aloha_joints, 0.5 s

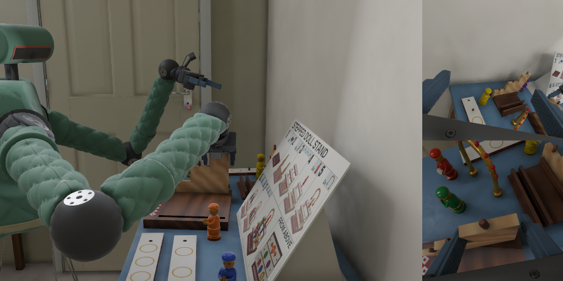R joints 55 81 -44 128 -75 62 -18, 618 -338 128, 32 58 -75, 88 -48 0, 72. L joints 57 25 -25 121 -117 72 19, 750 26 324, 56 -79 -26, -78 -60 15, 110. Torso joints 451. Camera 119 -1446 468, 38 90 -22, 92 -39 -1
[0.990, 0.440, -0.434, 2.105, -2.045, 1.249, 0.333, 1.00, 0.960, 1.422, -0.759, 2.234, -1.306, 1.090, -0.314, 0.65, 0.451]

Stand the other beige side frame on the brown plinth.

[0.989, 0.440, -0.434, 2.105, -2.045, 1.249, 0.333, 1.00, 1.018, 1.441, -0.705, 2.218, -1.262, 1.164, -0.257, 0.68, 0.451]
